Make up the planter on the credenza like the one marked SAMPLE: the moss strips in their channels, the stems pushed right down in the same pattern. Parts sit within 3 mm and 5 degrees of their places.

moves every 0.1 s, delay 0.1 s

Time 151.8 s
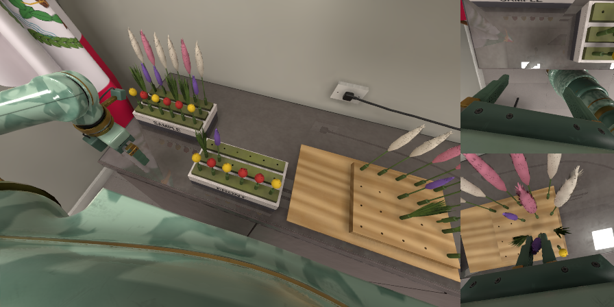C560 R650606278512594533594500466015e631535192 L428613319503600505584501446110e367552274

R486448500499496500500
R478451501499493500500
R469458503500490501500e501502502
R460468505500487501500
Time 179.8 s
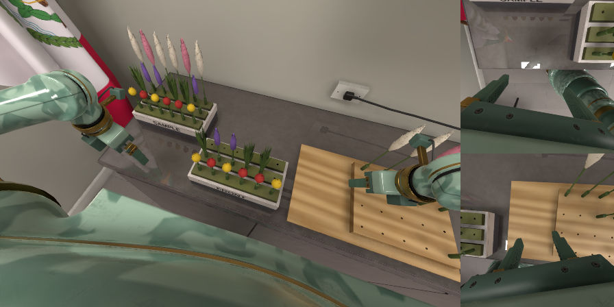C560 R591618296502594534600500493058e633551224 L428612319503600505584500446110e367552273

R549508495500519500500
R547508496500519500500
R547508497500519499500
R545507499500518499500
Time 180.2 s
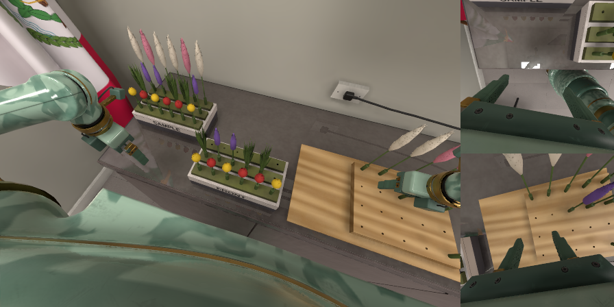C560 R612622294512594532594500465058e634547215 L428612319503600505584501446110e367552274

R543505501500518500500
R542504504500518500500
R542503508501518500500
R538502509501515500500
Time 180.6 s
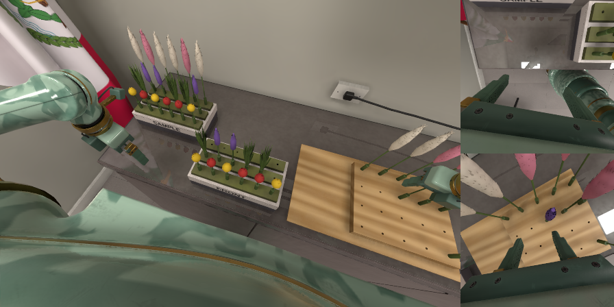C560 R632625295520594527580500440058e634547214 L428612319503600505584501446110e367552274

R527501509500510499500
R517500508500505499500
R507500504
hold
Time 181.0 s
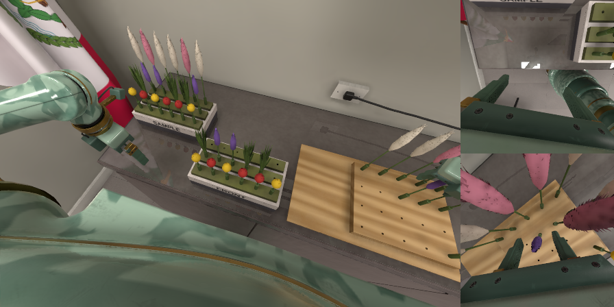C560 R643625299524594524571500430058e634549217 L428612319503600505584501446110e367552273

hold
hold
R500500500500500500460
R500500500500500500460
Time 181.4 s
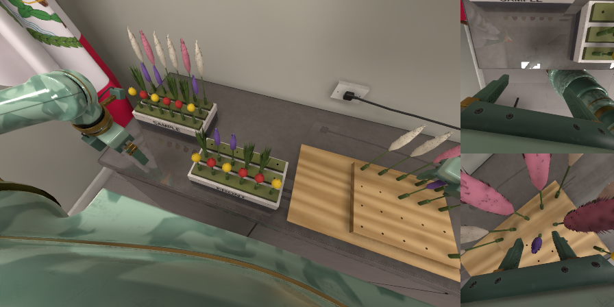C560 R642625299524594525572500430057e634549218 L428612319503600505584501446110e367552274

R500499500500500500466
hold
hold
R500500499
R500496499
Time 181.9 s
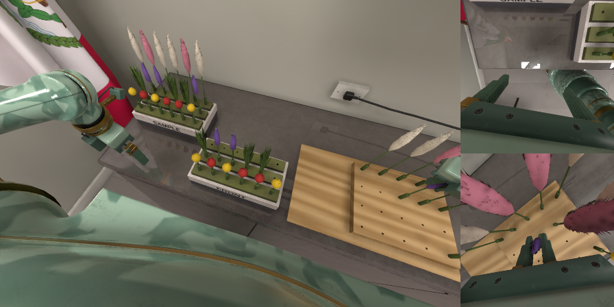C560 R643625299524594525572500430015e634549218 L428612319503600505584501446110e367552274

R499487499
R499478500
R498470501500498500500
R494467502500494500500
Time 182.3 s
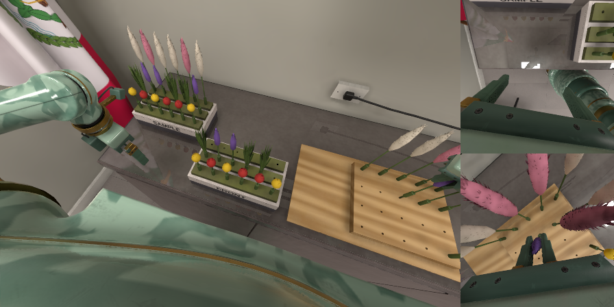C560 R642619299524594525572500431015e634547216 L428612319503600505584501446110e367552274

R486471503500488500500
R480476505500484500500
R477480506500482500500
R475484506499481500500
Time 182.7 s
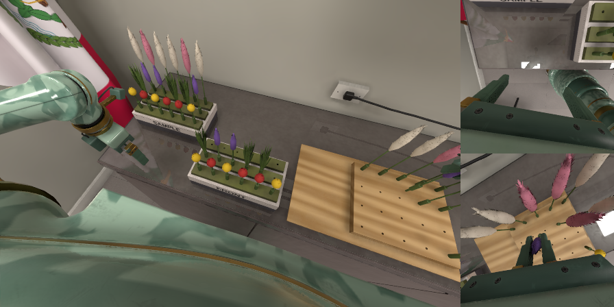C560 R636606301519594529584500446015e635543214 L428612319503600505584501446110e367552274

R472487506500481500500e501494502
R469490505500482500500e501495503
R465493505500482500500
R459496505500482501500
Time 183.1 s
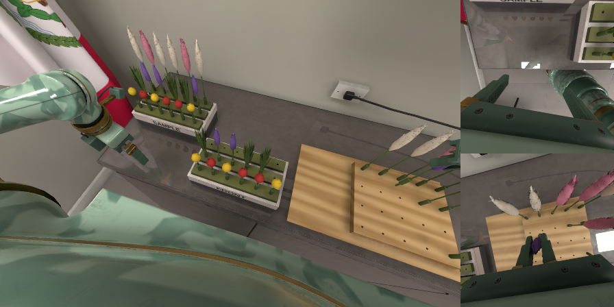C560 R623601303510594533596499472015e635541215 L428612319503600505584501446110e367552273

R454499504500482501500
R449501504500481500500
R446501504500482500500
R444501504499482500500
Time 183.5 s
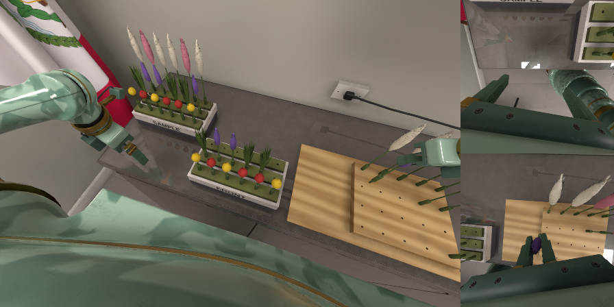C560 R602601305500594535600500500015e635543221 L428612318503600505584501446110e367552273

R444502503499481500500
R446501503500481500500
R448501503500482501500
R450501503500482501500
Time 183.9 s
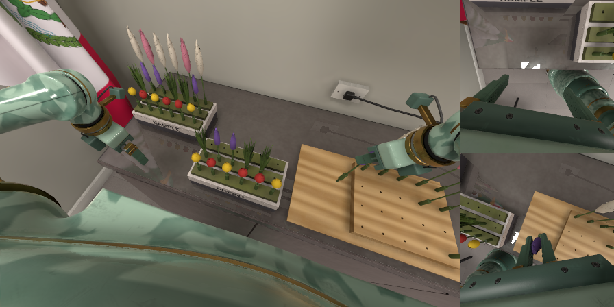C560 R577601307491594533596499528015e632547234 L428612318503600505584501446110e367552273

R453501503500482500500
R457501503500482500500
R460501503500481500500
R462501503500481500500
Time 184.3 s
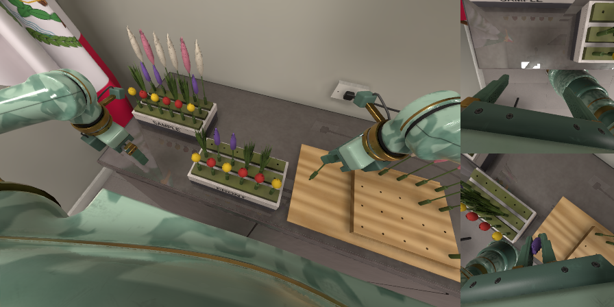C560 R557602308482594529585500553015e627551249 L428612318503600505584501446110e367552273

R464502502500482501500
R467502502500482501500
R469502503500482500500
R473502503501483500500
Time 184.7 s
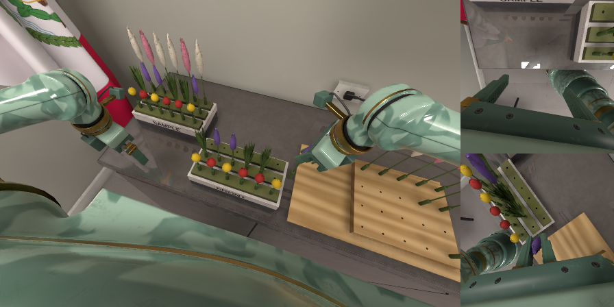C560 R542603309474594522566500575015e620554260 L428612318503600505584501446110e367552273

R477502502500485500500
R484502501500488500500
R493501500
hold
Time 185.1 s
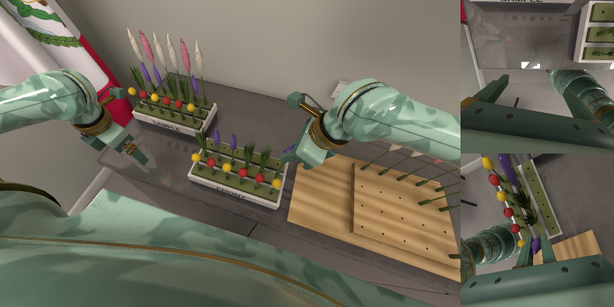C560 R533604310471594517549500587015e614556267 L428612318503600505584501446110e368552273

R500499499
R500499500
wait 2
R500501500
R501503500
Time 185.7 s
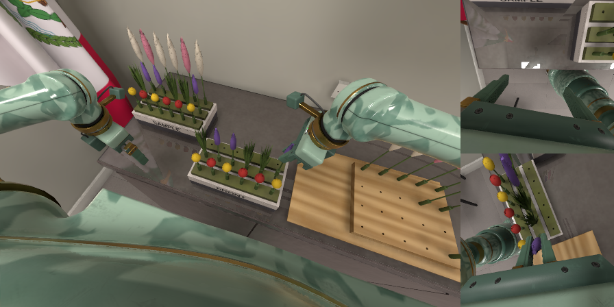C560 R533604310471594517549500587015e613556268 L428612318503600505584501446110e367552273

R501505500
R500505500
R500505500
R500505500
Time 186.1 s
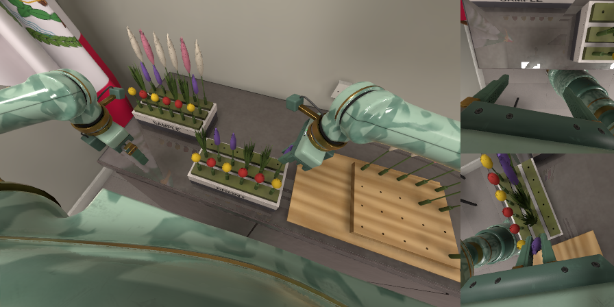C560 R533606310470594517549500587015e613558267 L428612318503600505584501446110e367552273

R500505500
R500505500
R500505500
R500505500
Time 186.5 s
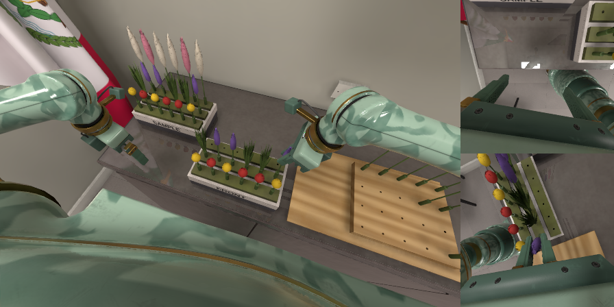C560 R533608310470594517550500587015e613559267 L428612318503600505584501446110e367552273

R500505500
R500505500
R500505500
R500505500
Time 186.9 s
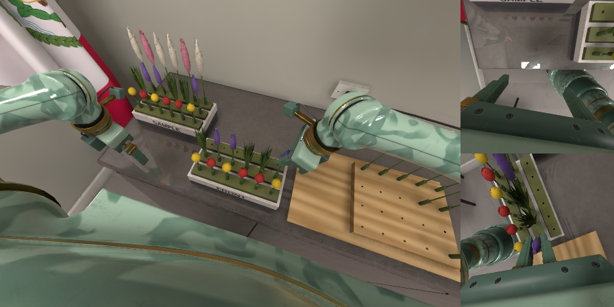C560 R533610310471594517549500587015e613561266 L428612318503600505584501446110e367552273

R500500500
hold
hold
hold
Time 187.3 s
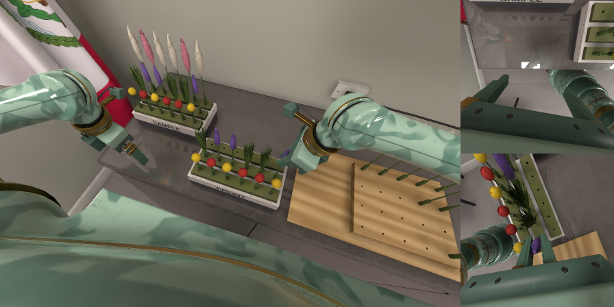C560 R533611311470594517549500587015e613561266 L428612318503600505584501446110e367552273

hold
hold
R500500500500500500528
hold
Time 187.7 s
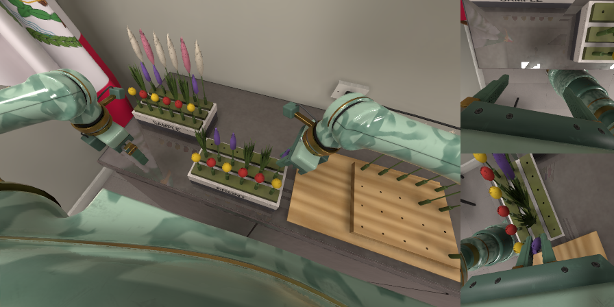C560 R533611311470594517549500587015e613561266 L428612318503600505584501446110e367552273

hold
R500499499
hold
R507499497500501500500
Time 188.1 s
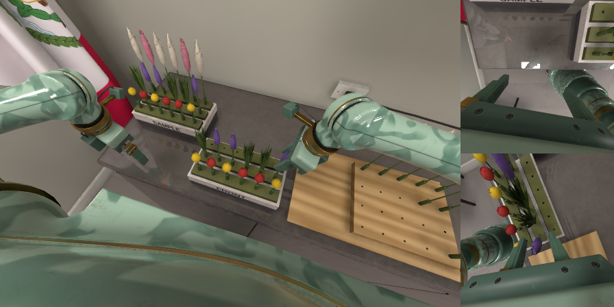C560 R533611310470594517549500587043e613561266 L428612318503600505584501446110e367552273

R515498493500504500500
R525496488500509500500
R534496485500515500500
R537496485500518500500
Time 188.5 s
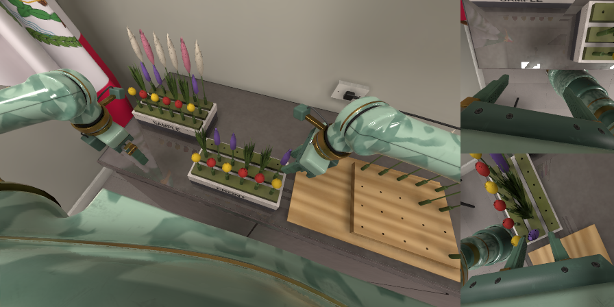C560 R539610308472594519555500583043e617559261 L428612318503600505584500446110e367552273

R537497488500518500500
R539497493500519500500
R541496498500519500500
R542497501500518500500
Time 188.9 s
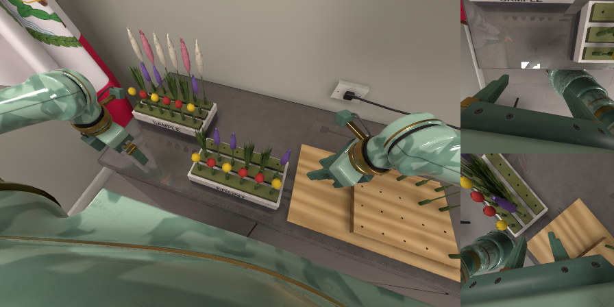C560 R556609303478594526577500564043e627556246 L428612318503600505584500446110e367552273

R545497504500519500500
R547497508500519500500
R549498510500519500500
R549500511500519500500
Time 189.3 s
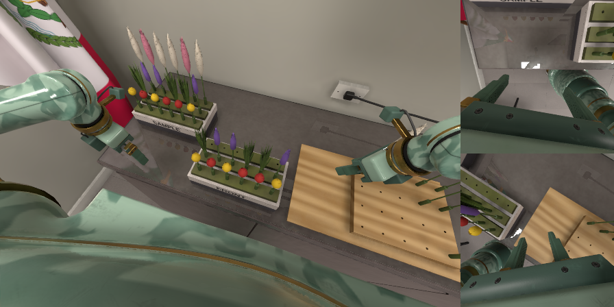C560 R576607305486594531592500540043e632551234 L428612319503600505584501446110e367552273

R549500511500519500500
R546501511500518500500
R543502511500518499500
R537502511500518499500
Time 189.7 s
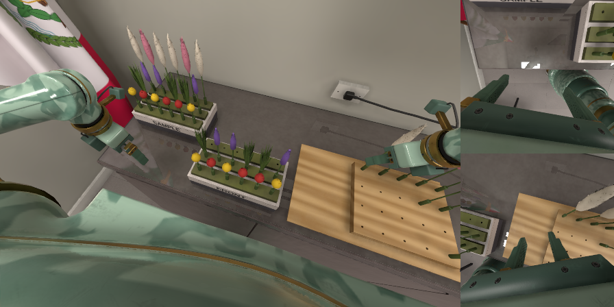C560 R597608310495594534599501512043e633549228 L428612318503600505584501446110e367552273

R533502512501519500500
R527502514501519500500
R522502515500518499500
R518502517500518499500
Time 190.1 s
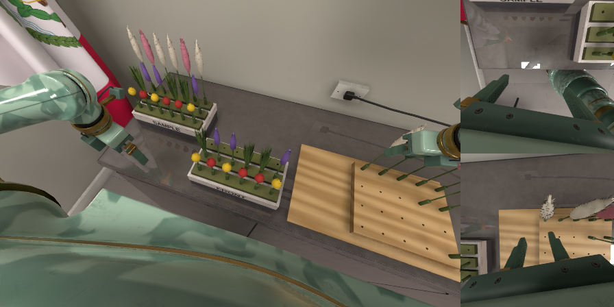C560 R612609315505594534599501484043e633549229 L428612319503600505584501446110e367552273

R514502518500518500500
R511501517500517500500
R507500514500514500500
R504500509501509500500
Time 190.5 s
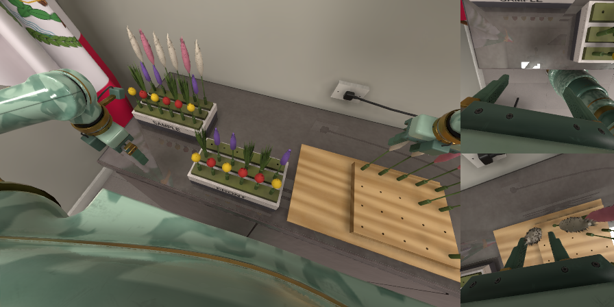C560 R619610323514594531591500458043e631551237 L428612318503600505584501446110e367552273

R502499504
R500499500500500499500
hold
hold
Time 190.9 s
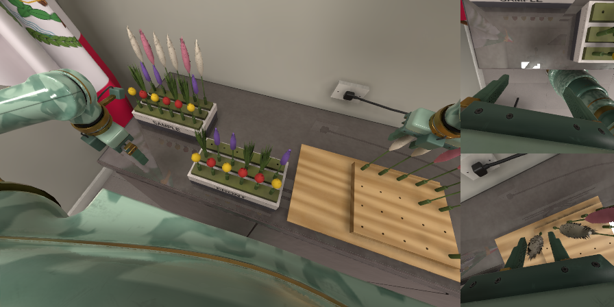C560 R620610326517594530587500451043e630551240 L428612318503600505584501446110e367552273

R500500500500500500473
hold
hold
hold
